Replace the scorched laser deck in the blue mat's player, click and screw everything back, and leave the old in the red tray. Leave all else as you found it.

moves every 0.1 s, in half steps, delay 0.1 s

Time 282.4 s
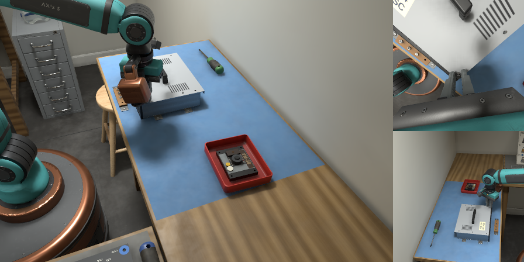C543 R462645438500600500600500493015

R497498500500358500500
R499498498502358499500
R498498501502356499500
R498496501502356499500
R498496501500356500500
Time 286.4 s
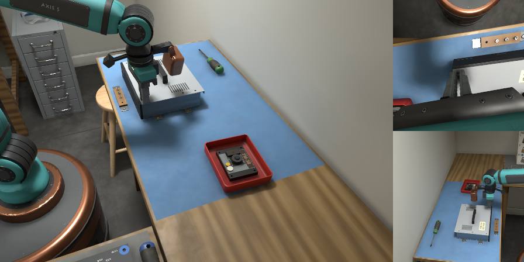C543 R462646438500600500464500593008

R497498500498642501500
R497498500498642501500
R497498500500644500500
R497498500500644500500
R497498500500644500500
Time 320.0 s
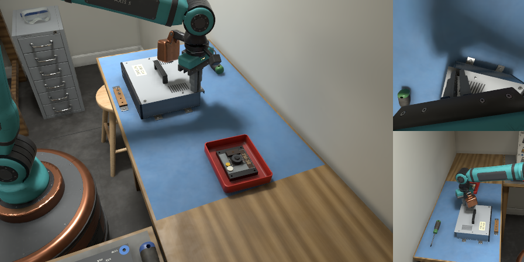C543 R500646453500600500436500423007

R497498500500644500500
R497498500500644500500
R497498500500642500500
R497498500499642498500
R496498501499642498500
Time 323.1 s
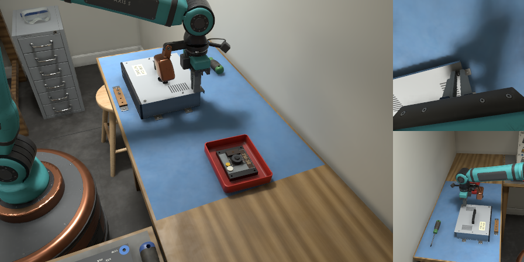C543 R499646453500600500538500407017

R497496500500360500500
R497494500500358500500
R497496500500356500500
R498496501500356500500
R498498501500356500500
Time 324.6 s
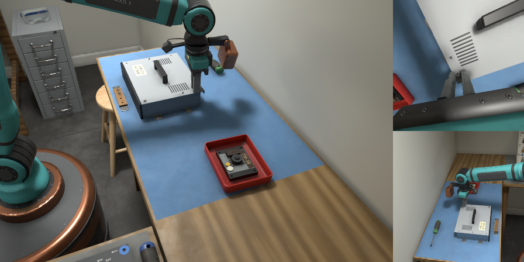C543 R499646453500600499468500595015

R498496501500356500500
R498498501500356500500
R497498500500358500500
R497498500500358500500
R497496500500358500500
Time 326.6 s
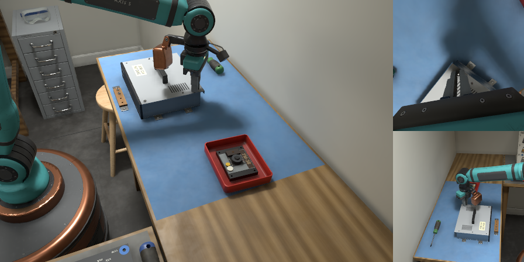C543 R500646453500600500471500404008

R497498500500642500500
R497498500500644500500
R497498500500644500500
R497498500500644500500
R497498500500642500500
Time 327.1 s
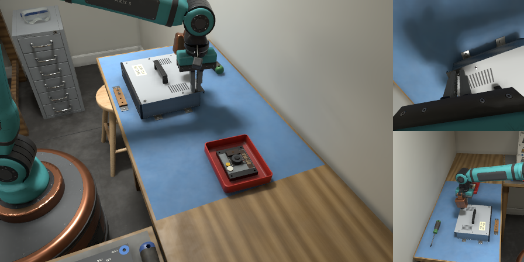C543 R500646453500600500401500486007

R497498500500642500500
R496498501500642500500
R496498501499644498500
R496498501499644498500
R496498501498644501500
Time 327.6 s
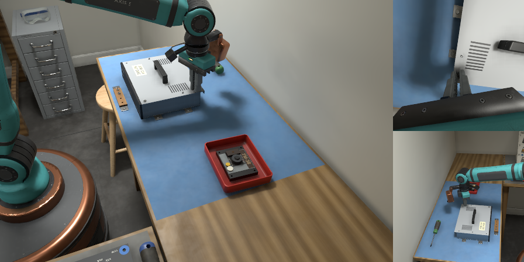C543 R500646453500600500438500579007

R496498501500642500500
R496498501500642500500
R496498501500642500500
R496498501500644500500
R496498501501644502500
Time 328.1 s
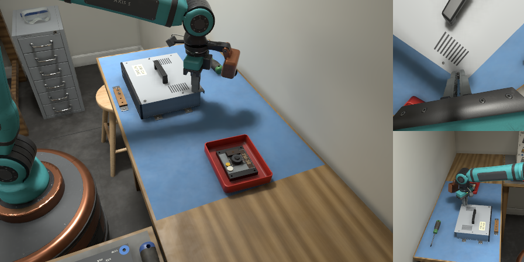C543 R500646453500600500527500596007

R496498501501644502500
R496498501500642503500
R496498501498642501500
R496498501498642501500
R496498501500644500500
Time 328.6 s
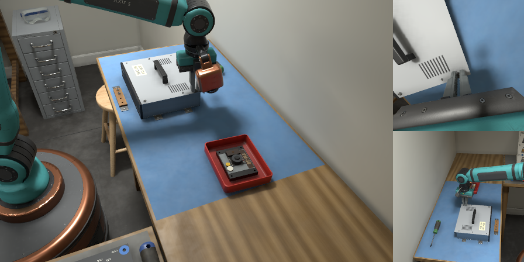C543 R500646453501600500599499514007

R497498502501644502500
R497498502501644502500
R497498502501642502500
R497498502500634500500
R497498502500596500500
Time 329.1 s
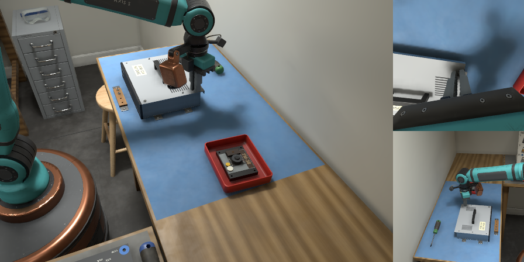C543 R500646453500600500562500421007

R497498500500552500500
hold
hold
hold
hold
R497496502500454500510
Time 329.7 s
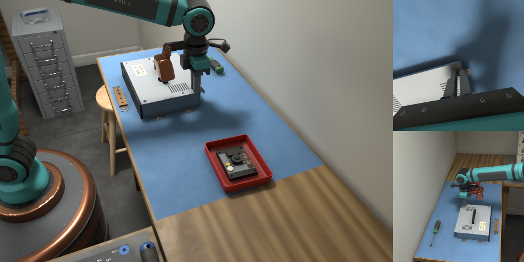C543 R500646453500600500533499406007

R497496502500408500508
R498496501500370500500
R497496500500360500500
R497496500500356500500
R497496500500356500500
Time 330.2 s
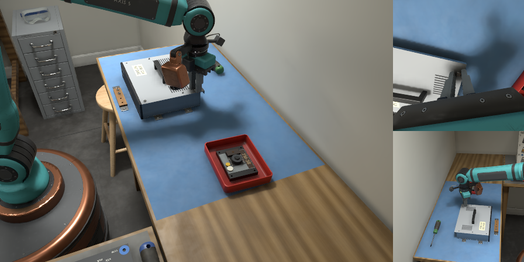C543 R500646453500600500582500442015

R498496501500356500500
R498496501500358500500
R497496502500358500500
R496498501502358499500
R497498500502356499500
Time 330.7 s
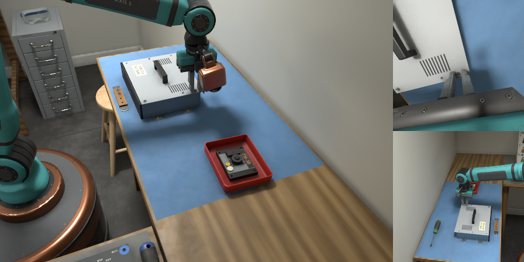C543 R500645453499600500595501532015

R497498500502356499500
R498496501499356498500
R498496501499358498500
R497496500500358500500
R497498500500358500500
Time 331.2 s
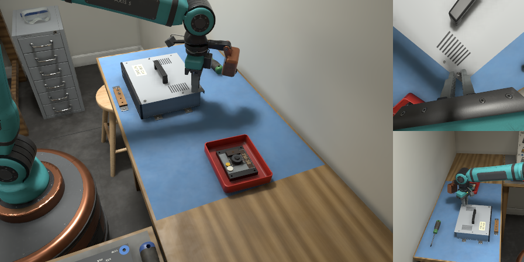C543 R500645453500600500509500600015

R497498500500356500500
R498498501502356499500
R498496501500356500500
R497498500501358502500
R497498500500358500500
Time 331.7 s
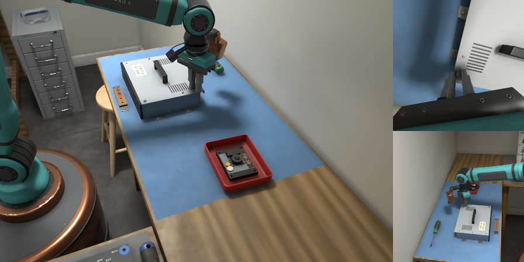C543 R500646453500600500418500557015

R497498500500358500500
R498496501500358500500
R498496501500356500500
R498498501500356500500
R497498500500356500500
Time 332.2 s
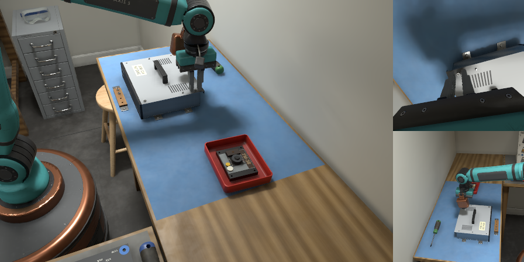C543 R500645453500600500409500458015

R497498500498358501500
R498500501498366501500
R498500501500404500500
R497498502500448500500
hold
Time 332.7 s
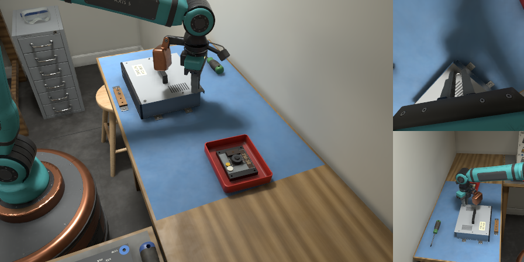C543 R500646453500600500485500401015

hold
R498498501
hold
R497498500500524500485
R497498500500568500500
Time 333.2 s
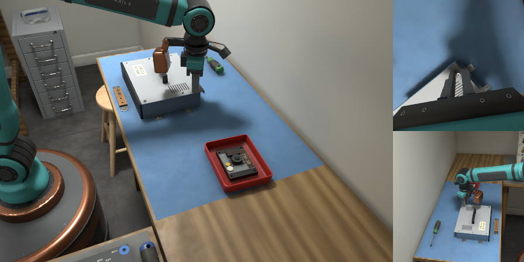C543 R500646453500600500492500400015

R497498500500606500500
R497498500500630500500
R497498500500636500500
R497498500500638500500
R497498500500638500500
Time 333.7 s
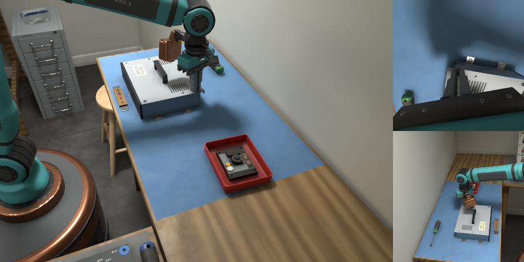C543 R500646453500600500423500436007

R497498500500636500500
R497498500500636500500
R497498500500636500500
R497498500500638500500
R497498500500638500500
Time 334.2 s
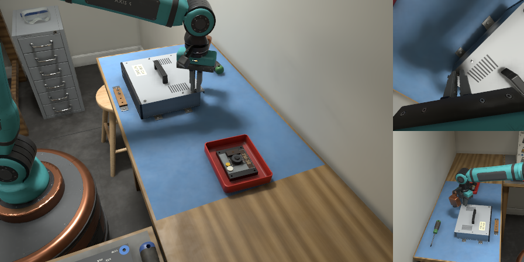C543 R500646453500600500405499530007

R496498501499638498500
R496498501497638500500
R496498501498638501500
R497498500500638500500
R498498501500638500500
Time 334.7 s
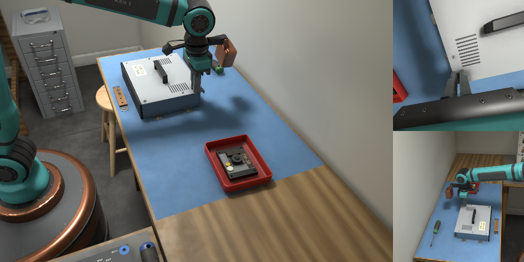C543 R499646453499600500475500597007

R497498500499638498500
R498498501500638500500
R497498500500636500500
R497498500500606500500
hold
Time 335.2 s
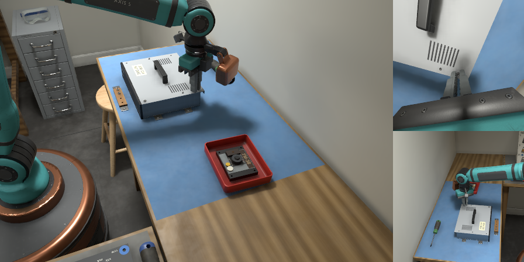C543 R500646453500600501567499574008

R497498500498524501500
hold
hold
hold
R497498500499500498510
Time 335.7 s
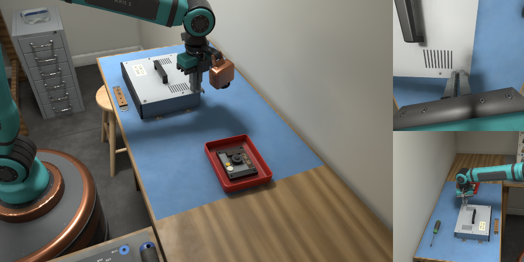C543 R499646453500600501579500561007

R497498500499500498509
hold
hold
R497492502
R493480500500498500500
R480470497
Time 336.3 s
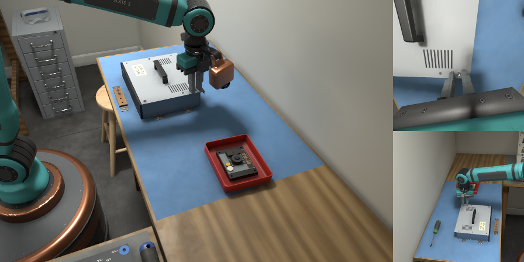C543 R499646453500600500579500561016

R450474489500496500500
R417484483
R383492481500496500500
R361496484500496500500
R350496497500496500500
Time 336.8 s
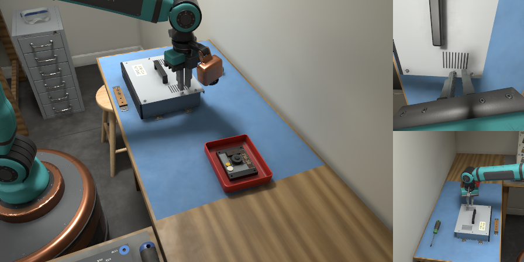C543 R488642451500600500578500562016

R348498515500494500500
R351498536
R356498549500494500500
R359498554
R371500553501496502500
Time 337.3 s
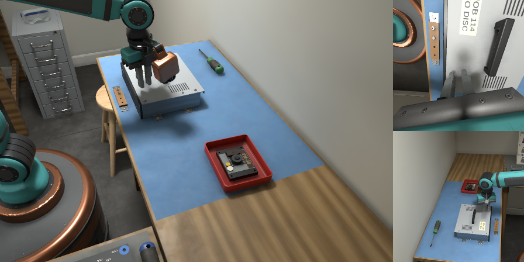C543 R457642455500600500576500565016

R395512543
R426528531501498502500
R458556518
R481572508
R494570502
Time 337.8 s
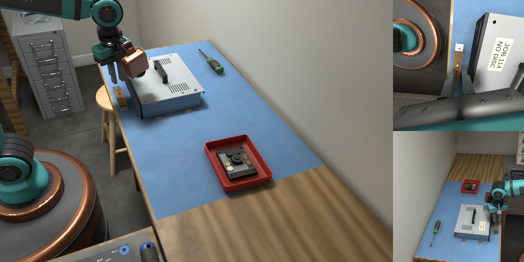C543 R437646463500600500575500567016

R500554500
R499532498
R499516498
hold
hold
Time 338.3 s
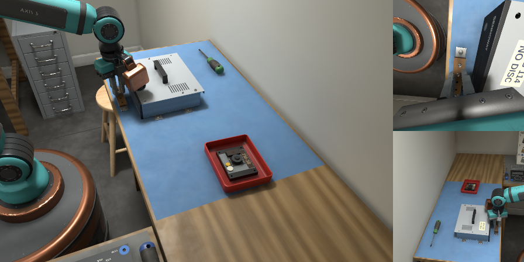C543 R436658463500600500575500567016

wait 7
R499498498500500500484
hold
hold
hold
R500496500
R500488500
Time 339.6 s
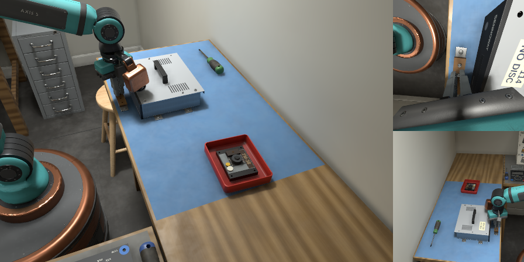C543 R436658463500600500575500567008

R500474500500488500500
R499456498500456500500
R499440498500420500500
R497428500500390500500
R500424503500372500500
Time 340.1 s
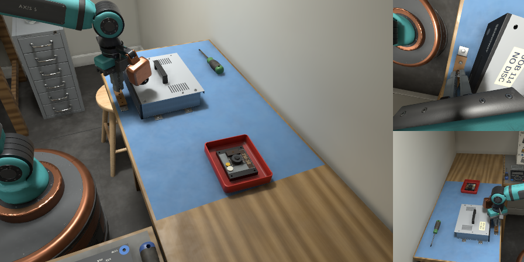C543 R437653463499600500565500576008

R508434519502364499500
R520450535502358499500
R532472558500356500500
R544486575500356500500
R548496584501356502500
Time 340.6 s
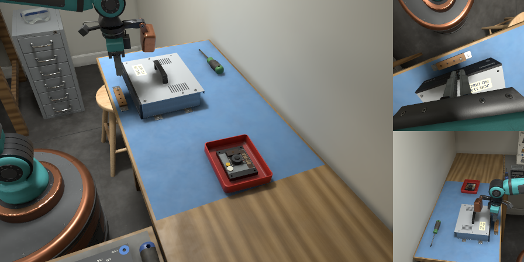C543 R439640467500600500476500597008

R550498587501356502500
R552498586501354502500
R555498586502354499500
R558498581503356500500
R564498575503356500500
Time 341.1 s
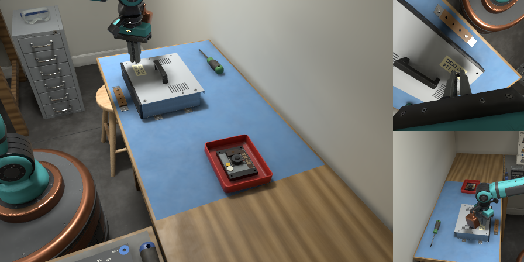C543 R449639484500600499404500526008

R568498567500356500500
R574498562500356500500
R577498556500358500500
R579500552500358500500
R573502546500360500500
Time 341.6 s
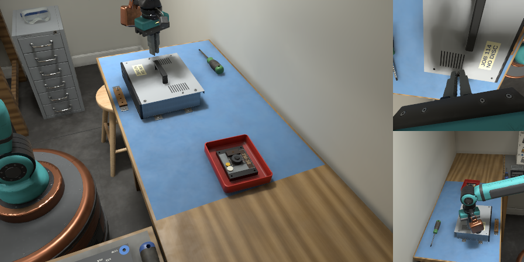C543 R463639500500600500430500429008

R564506541500366500500
R541514527500390500500
R522520514502420499500
R505514504502454499500
R500506500
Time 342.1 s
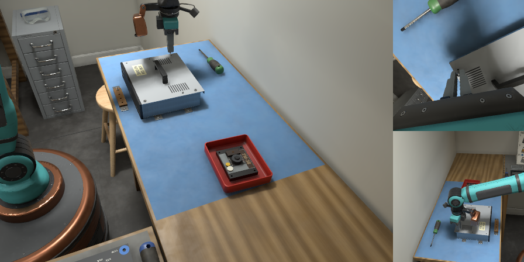C543 R477642508499600500521500402008

hold
hold
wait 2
R497500500
hold
R499504498
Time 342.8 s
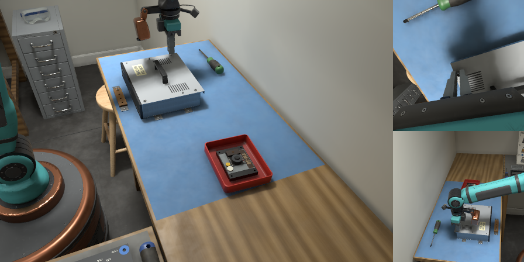C543 R477643509500600500530500404008

R499508498
R499512498
R497512500
R497508500
hold
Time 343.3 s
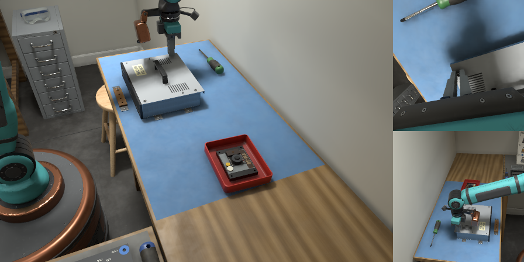C543 R477645509500600500530500404008

R499498498
hold
hold
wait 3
R497498500499546498500
R497498500499592498500
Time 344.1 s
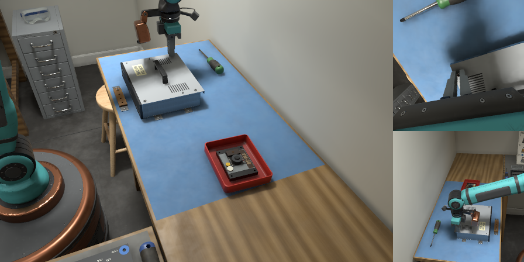C543 R477645509500600500529500404008

R497498500500630500500
R497498500500640500500
R497498500501642502500
R497498500500642500500
R497498500502642499500
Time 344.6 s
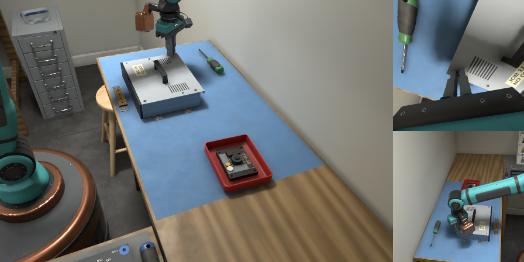C543 R477645508500600499450499414008

R498498501502644499500
R498498501502644499500
R498498501502644499500
R498498501502642499500
R498498501502642499500
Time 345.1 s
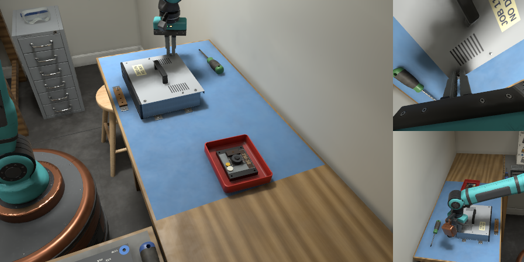C543 R477645508499600499401500511008

R500498500502642499500
R500498500500644500500
R500498500499644498500
R500498500499644498500
R500498500499642498500
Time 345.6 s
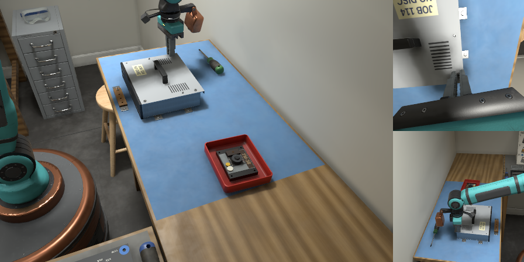C543 R477645508499600500460500592008

R500498500499642498500
R500498500499642498500
R500498500499644498500
R500498500499644498500
R500498500499644498500
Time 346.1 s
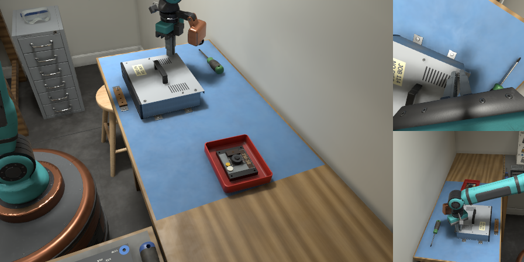C543 R477645509499600500559500581008

R502498499499642498500
R500498497500642500500
R499498498500642500500
R499498498500642500500
R499498498500644500500
